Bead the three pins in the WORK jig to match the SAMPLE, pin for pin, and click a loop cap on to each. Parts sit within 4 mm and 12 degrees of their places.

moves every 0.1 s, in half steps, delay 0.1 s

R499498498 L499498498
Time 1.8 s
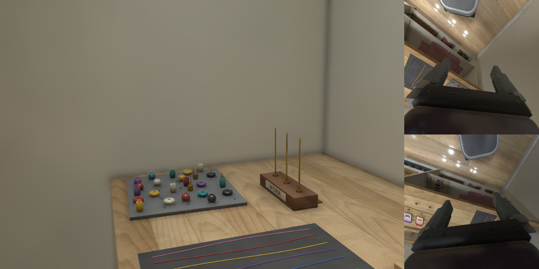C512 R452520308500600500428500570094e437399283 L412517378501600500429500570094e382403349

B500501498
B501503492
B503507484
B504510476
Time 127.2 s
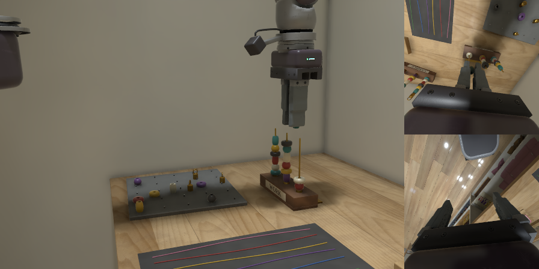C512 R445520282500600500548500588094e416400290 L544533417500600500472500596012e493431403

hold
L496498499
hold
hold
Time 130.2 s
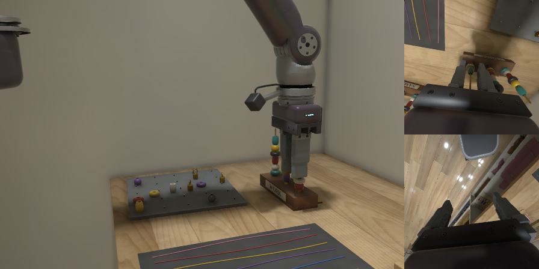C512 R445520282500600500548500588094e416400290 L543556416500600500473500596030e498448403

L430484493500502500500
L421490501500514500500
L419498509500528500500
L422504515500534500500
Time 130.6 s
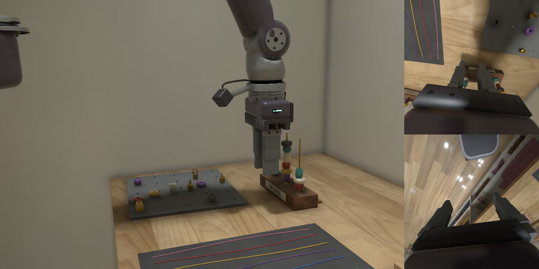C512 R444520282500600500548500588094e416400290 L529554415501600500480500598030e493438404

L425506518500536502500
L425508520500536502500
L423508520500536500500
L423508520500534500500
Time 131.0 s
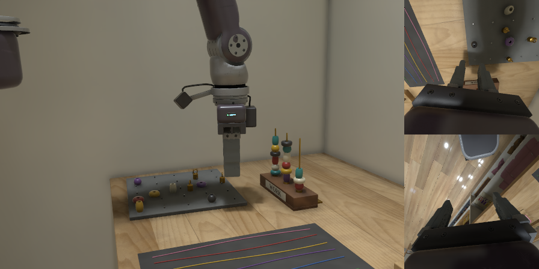C512 R445520282500600500548500588094e416400290 L513556419500600500506500600030e488434408

L423506520500534502500
L423508520500536502500
L425508520500536500500
L423510520500536500500
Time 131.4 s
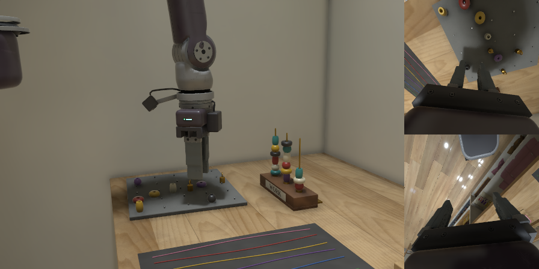C512 R444520282500600500548500588094e416400290 L497558423500600500532500595030e483433414

Re498500500 L425510520500536500500e477504542
Re496500499 L432512518500536500500e485506544
L441514514500536500500e484510539
L456512510500536500500e483512527
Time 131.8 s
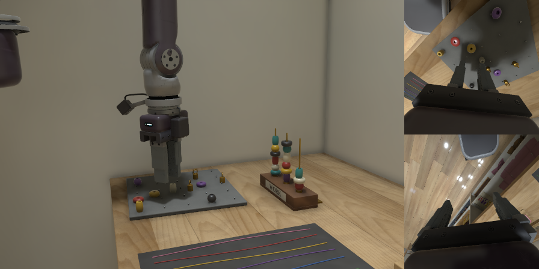C512 R444520282500600500548500588094e415400290 L482561427500600500555500583030e477433423

L469508507500534500500e485510517
L483504504500520500500e492506508
Le498504501
hold
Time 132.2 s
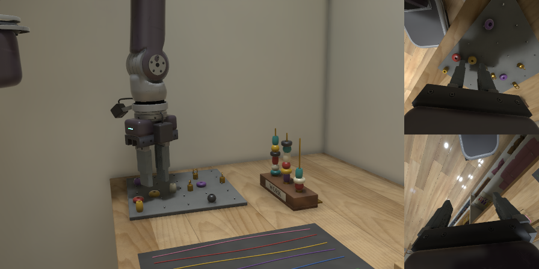C512 R444520282500600500548500588094e415400290 L477563429500600500570500571030e474435427

hold
hold
hold
L499518498
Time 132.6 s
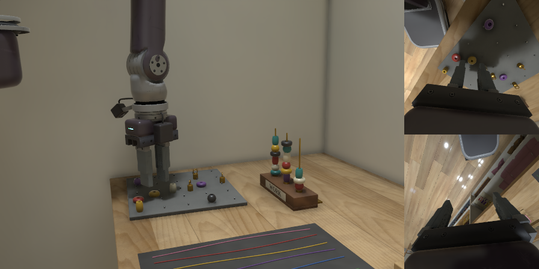C512 R444520282500600500548500588094e415400290 L477563429500600500570500571030e474436427

L500536498
L500534500
L498522500
hold
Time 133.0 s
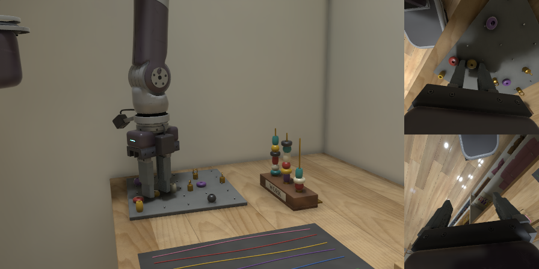C512 R444520282500600500548500588094e415400290 L477569429500600499570501572030e476441428

L499500498
hold
L498498500500500500469
hold
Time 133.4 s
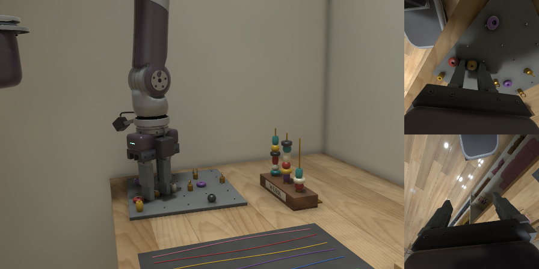C512 R444520282500600500548500588094e415400290 L477570429500600500570500572030e476443429

hold
hold
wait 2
L500480498
L505460497500498500500
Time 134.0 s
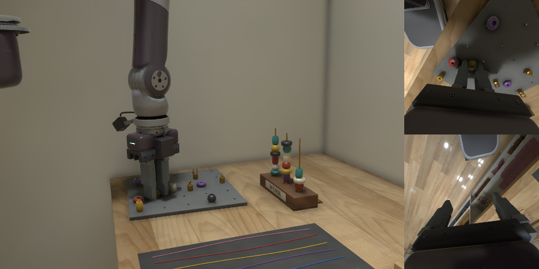C512 R444520282500600500548500588094e415400290 L477569429500600499570501572020e476443429

L519438497500486500500
L537426493500474500500
Re498500500 L561428488500466500500e520436462
L582438484500464500500
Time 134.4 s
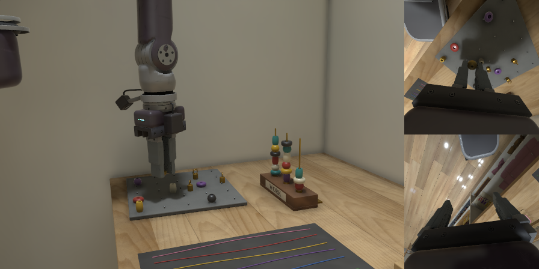C512 R444520282500600500548500588094e415400290 L483556428500600500560500580020e476431424

L595448483500464500500
L599452482500464500500
L600452480500464500500
L599452482500464500500
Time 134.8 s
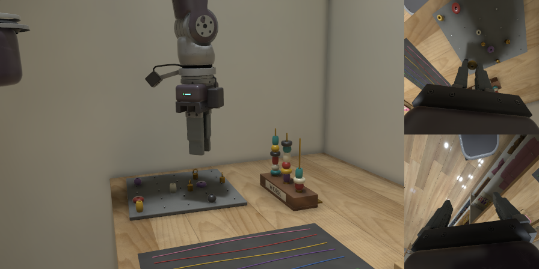C512 R445520282500600500548500588094e415400290 L503545424500600500537500593020e481423415

L599452482498464500500
L599454482499464498500
L599458482500466498500
L599462482500466498500
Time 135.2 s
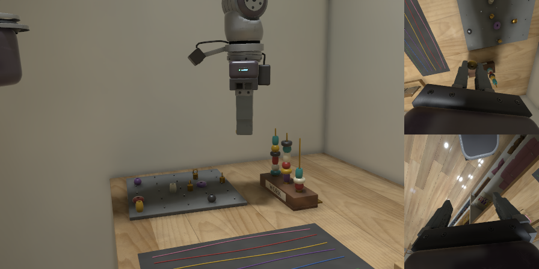C512 R444520282500600500548500588094e415400290 L524536421500600500511500599020e486421408

L593474482500464498500
L582486486500464498500
L563498489500466498500
L541504492500468498500
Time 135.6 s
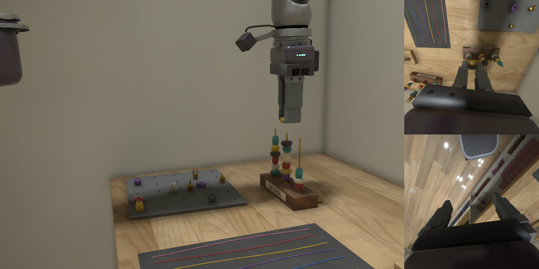C512 R445520282500600500548500588094e415400290 L544531417500600500485500599020e493427403

L517506496500480498500
L504502499
hold
L496498499500500500500
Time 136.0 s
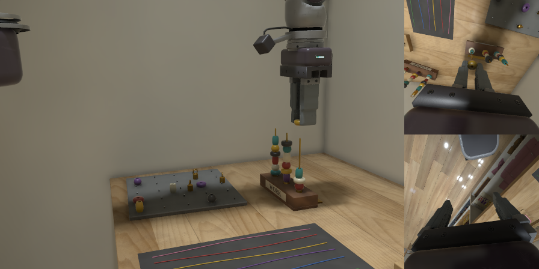C512 R444520282500600500548500588094e415400290 L548532417500600500474500596020e495431403

hold
hold
L498512500
L498526500
L496530499
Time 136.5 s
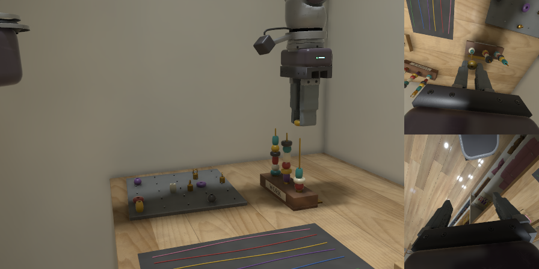C512 R444520282500600500548500588094e415400290 L548533417500600500473500596020e496432403

L498522500
L498516500
L498510500
L496506499
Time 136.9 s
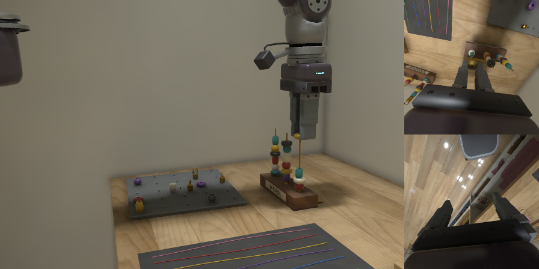C512 R445520282500600500548500588094e415400290 L548539417500600500474500596020e497436403

hold
hold
L498496500
L498500500
L498516500
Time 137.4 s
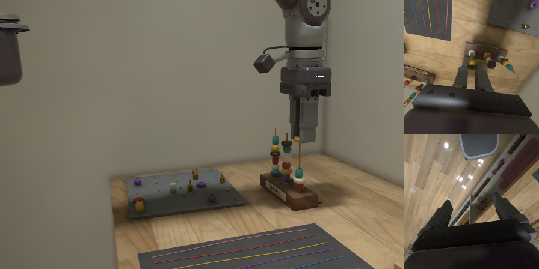C512 R444520282500600500548500588094e415400290 L548540417500600500474500596020e497437403

L498534500
L498544500
L496544499
L496534499
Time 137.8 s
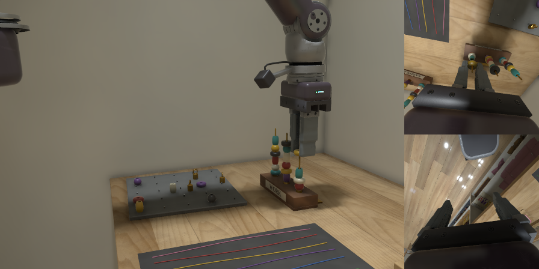C512 R445520282500600500548500588094e415400290 L548548417500600500474500596020e499442404

L498522500500500500510
L498510500500500500509
hold
L496498499
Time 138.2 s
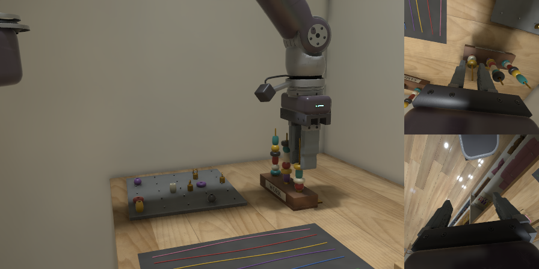C512 R444520282500600500548500588094e415400290 L548553417500600500474500596029e500447404

hold
hold
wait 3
L475490494
L449484491
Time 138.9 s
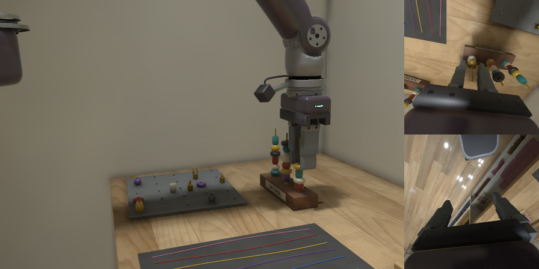C512 R444520282500600500548500588094e415400290 L548553417500600500474500596029e500447404

L420482498
L399488510500498500497
L390498526500492500500
L393508541500486502500
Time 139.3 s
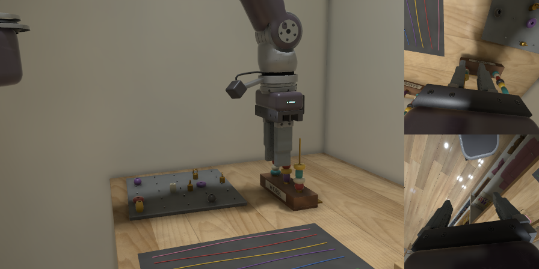C512 R444520282499600500548500588094e415400290 L533550417501600500473500596026e495436405

L396514546500484502500
L395516548500484502500
L395514548500484500500
L398514546500482500500
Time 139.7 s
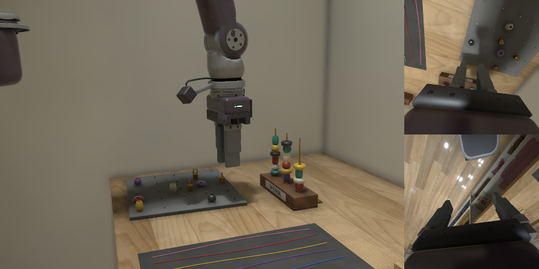C512 R445520282499600500548500588094e415400290 L511553426500600500463500593026e487431414

L396516546502482500500
L395516548501484502500
L395516548500484502500
L400516547500482500500
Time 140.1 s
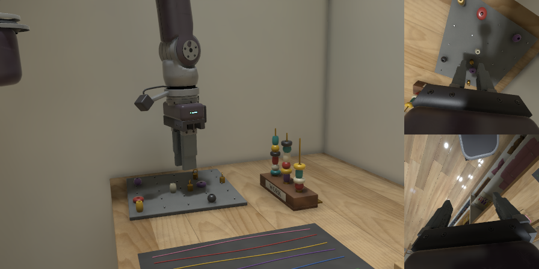C512 R444520282500600500548500588094e415400290 L489557436500600500452500588026e477431426

L407518543500482500500
L418518537500484500500
L437514530500484500500
L458510520500484500500
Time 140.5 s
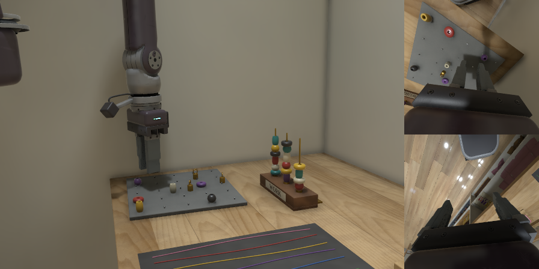C512 R444520282500600500548500588094e415400290 L470561445500600500441500581026e465434438

L479506511500490500500
L493502504
hold
hold
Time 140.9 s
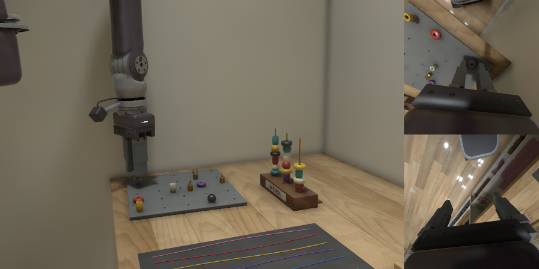C512 R444520282500600500548500588094e415400290 L464563447500600499435500576026e460436442

hold
hold
hold
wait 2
L499518498
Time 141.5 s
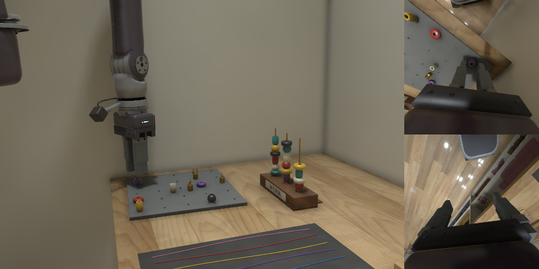C512 R444520282500600500548500588094e415400290 L464563447500600500435500576026e460436442

L499534498
L498532500
L500520500
L499510498
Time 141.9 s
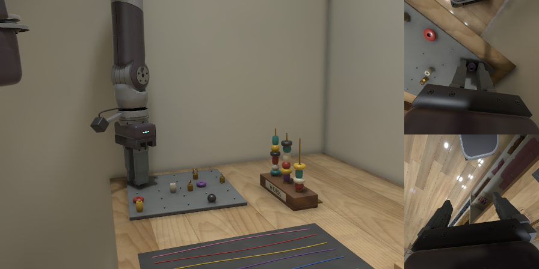C512 R444520282500600500548500588094e415400290 L464569448500600499435500576026e461441443

L499502498
hold
L498498500502498499487
hold
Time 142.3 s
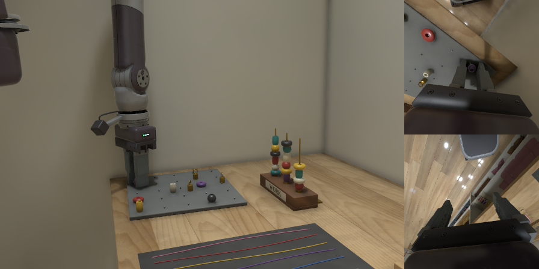C512 R444520282500600500548500588094e415400290 L464569447500600500435500576026e461443443

L498498500500500500500
hold
hold
hold
L502480499
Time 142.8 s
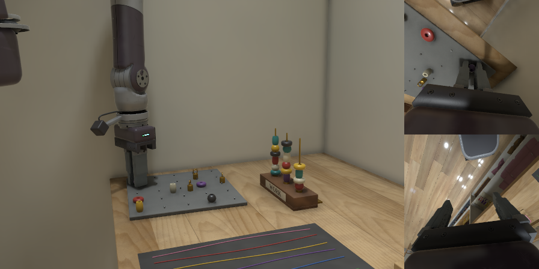C512 R444520282500600500548500588094e415400290 L464569448500600500435500576017e461443443

L507458496
L521438489500506500500
L540428481500510500500
L565434473500512500500
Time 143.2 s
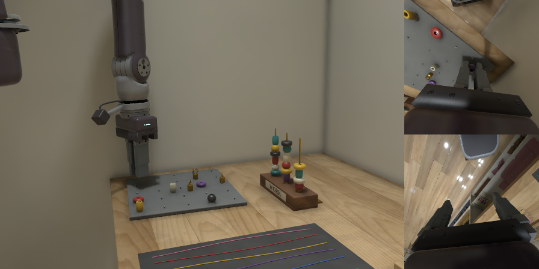C512 R444520282500600500548500588094e415400290 L466562447500600500436500577017e462435440

L585446466500514502500
L598456461500514502500
L601462459498514500500
L599464459499514498500
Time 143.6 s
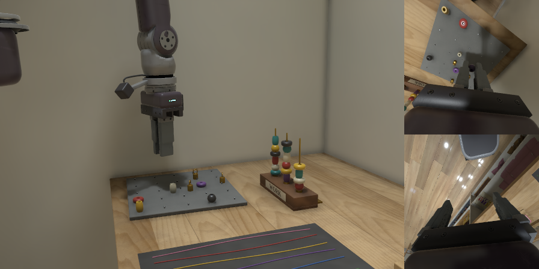C512 R444520282500600500548500588094e415400290 L483550440499600501444499583017e471425428

L601464459499514498500
L601464459499514498500
L601464459498512500500
L601464459500512500500
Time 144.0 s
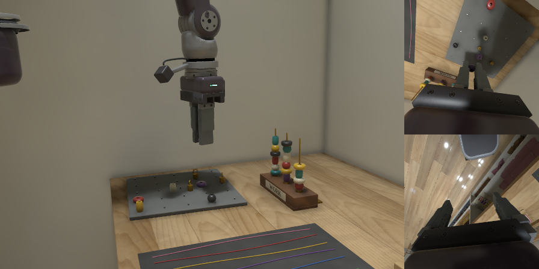C512 R444520282500600500548500588094e415400290 L504543432500600500452500588017e480422417

L601464459500514500500
L601466459499514498500
L601470459499514498500
L594478462499514498500
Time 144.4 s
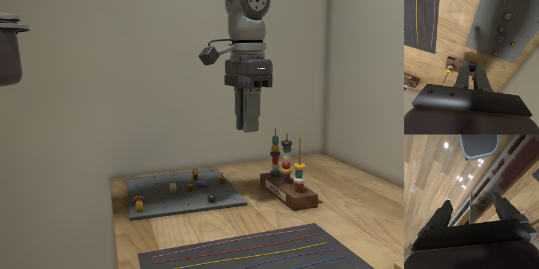C512 R445520282500600500548500588094e415400290 L526536424499600500461499592017e487423408

L582488467500512498500
L562500474500512498500
L539506483500512500500
L518506492499508498500
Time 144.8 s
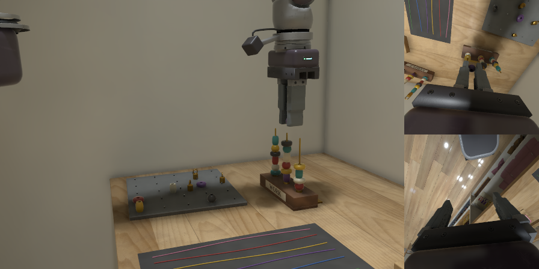C512 R445520282500600500548500588094e415400290 L544533417500600500470500595017e494430403

L505502497
hold
hold
hold
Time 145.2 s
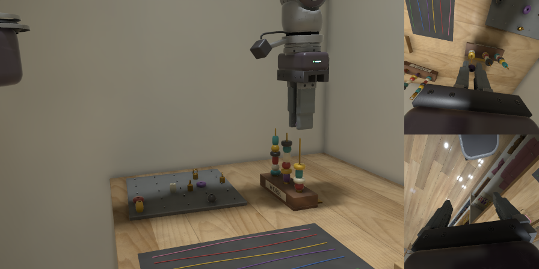C512 R444520282500600500548500588094e415400290 L547534416501600500473500596017e495432403

L498508500
L498518500
L496520499
L498516500
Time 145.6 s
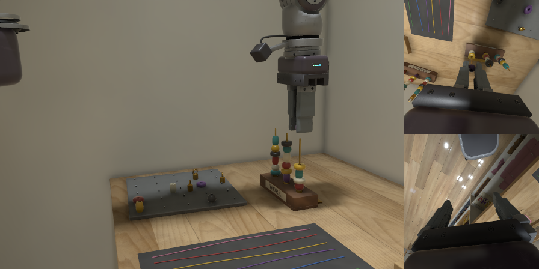C512 R444520282500600500548500588094e415400290 L547536416500600500473500596017e496433403

L498512500
L498510500
hold
L496500499
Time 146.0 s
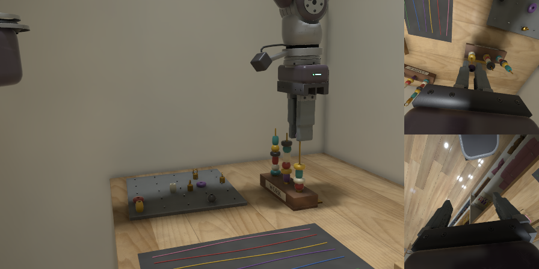C512 R444520282500600500548500588094e415400290 L547540416500600500473500596017e496436403

hold
hold
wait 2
L498514500
L498528500
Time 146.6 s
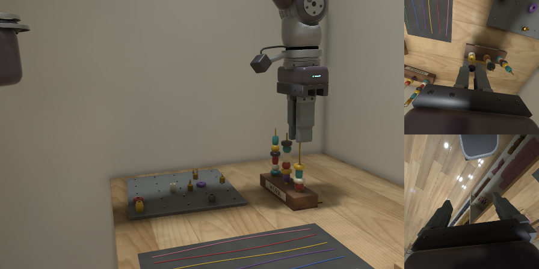C512 R444520282500600500548500588094e415400290 L547540416500600500473500596017e496436403

L496538499
L498536500
L496530499
L498518500502500500510
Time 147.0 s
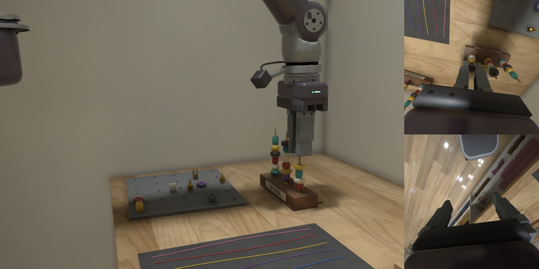C512 R445520282500600500548500588094e415400290 L547548416500600500473500596017e498442404

L498506500502500500508
hold
hold
hold
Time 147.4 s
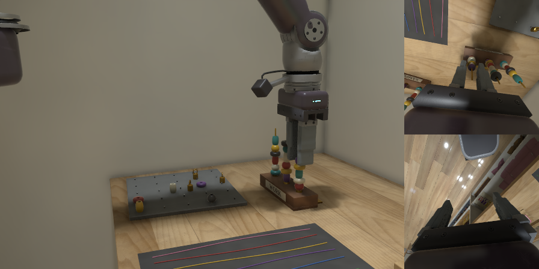C512 R444520282500600500548500588094e415400290 L547550416500600500473500596027e499444403

hold
hold
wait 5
L496496499
hold
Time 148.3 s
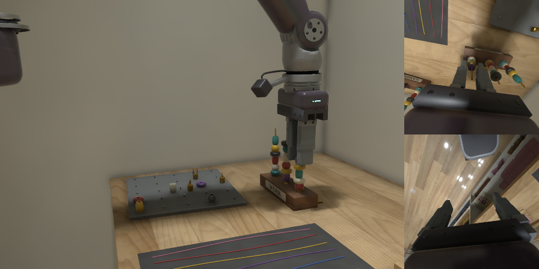C512 R444520282500600500548500588094e415400290 L547550416500600500473500596025e499444403

hold
hold
L474490496
L449486491
L420486497
